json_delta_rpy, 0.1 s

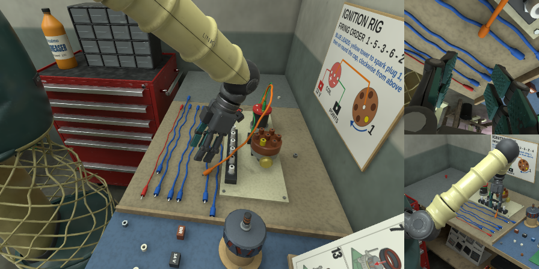R 660 -437 113, -43 6 -90, -12 -99 -1, 50. Base. Camera 507 -868 520, 27 74 -61, 94 -35 -1

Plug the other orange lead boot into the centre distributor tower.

{"arm": {"position": {"x": -2.2, "y": -0.4, "z": -4.8}}}
